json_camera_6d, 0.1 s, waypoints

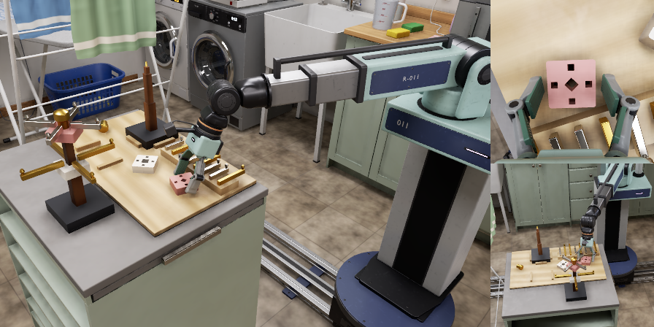R -148 42 1059, -43 85 30, -46 -49 74, 72. Base. Camera 635, 4 -85 -53
{"arm": {"position": [-0.148, 0.042, 1.059], "rotation": [-0.781, -0.179, -0.598, -0.455, -0.492, 0.742], "gripper": 0.072}, "base": [0.000, 0.000, 0.000]}

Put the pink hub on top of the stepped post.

{"arm": {"position": [-0.148, 0.042, 1.059], "rotation": [-0.781, -0.179, -0.598, -0.455, -0.492, 0.742], "gripper": 0.032}, "base": [0.000, 0.000, 0.000]}
